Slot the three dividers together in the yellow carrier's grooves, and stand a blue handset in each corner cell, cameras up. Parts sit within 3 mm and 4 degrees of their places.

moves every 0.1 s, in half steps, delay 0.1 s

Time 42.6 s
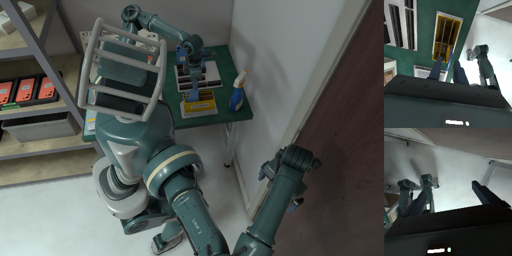C555 R557691317500600499555499417110e515656259 L496707452500600500515500401033e434650494

L513492604
L514500606e473514508
L514504608e481512505
L514502606e489512505
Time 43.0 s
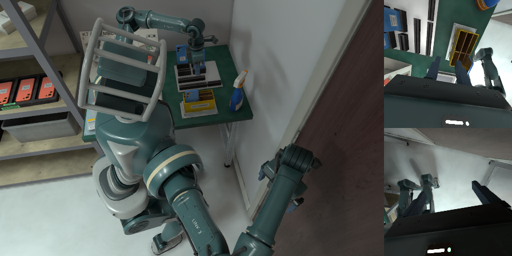C555 R557691317500600499555499417110e515656259 L499705473499600500515500401036e427653496

L514502608e497514505
L514502606e503510503
L516502606e511508501
L516502606e518506499
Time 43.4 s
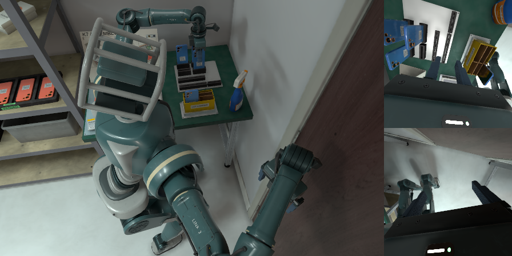C555 R557691317500600499555499417110e515656259 L502705496499600499515500401036e426656497

L515502604
L513502598
L512500578
L509500554
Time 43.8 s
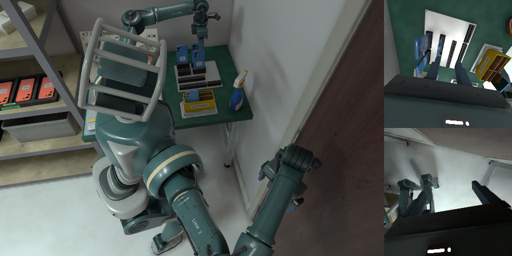C555 R557691317500600499555499417110e515656259 L505706517499600499515499401036e432657497

L506500527
hold
hold
hold
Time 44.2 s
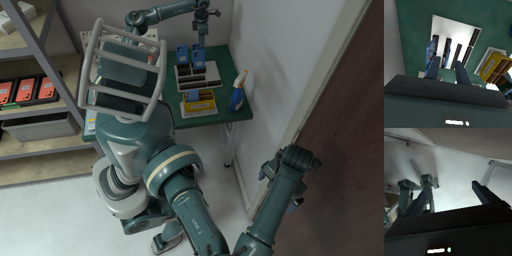C555 R557691317500600499555499417110e515656259 L506706522499600500515500401036e435658496

hold
L500516500500500500493
L502534499
L502554499
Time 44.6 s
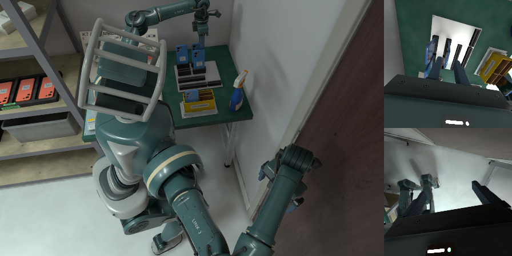C555 R557691317500600499555499417110e515656259 L506708522499600500515500401029e435658496

L500562500502500499500
L500560500
L500546500500500500471
L500526500
